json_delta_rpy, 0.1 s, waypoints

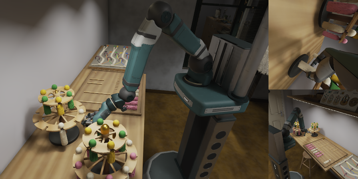R 632 72 90, 77 -47 -44, 40 88 -24, 10, tips 14 29 124, 15 62 125, 7 45 62. Base. Camera 568 741 658, -20 -83 -51, -98 20 6

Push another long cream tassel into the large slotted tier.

{"arm": {"position": {"x": 5.2, "y": 25.5, "z": 0.0}, "rotation": {"roll": 4.0, "pitch": -0.4, "yaw": 0.2}, "grip": 0.00, "thumb": {"thumb_x": 2.0, "thumb_y": 10.0, "thumb_z": -3.0}, "index": {"index_x": 1.9, "index_y": -9.7, "index_z": -2.6}}}
